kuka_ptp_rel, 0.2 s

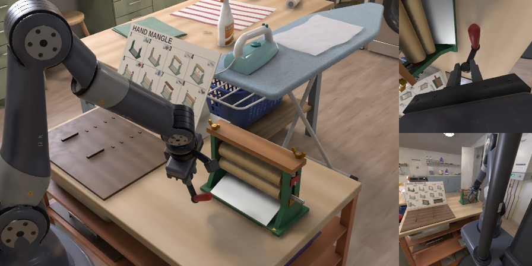R joints 20 24 108 33 39 24, 461 -64 125, 33 25 -91, -86 -31 -40, 23. Torso joints 525. Base. Camera -169 -763 860, 58 60 -55, 70 -71 -4

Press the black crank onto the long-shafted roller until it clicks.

PTP_REL {A1 10.21, A2 4.49, A3 -5.98, A4 4.06, A5 9.07, A6 -9.77}
GRIP(0.2)
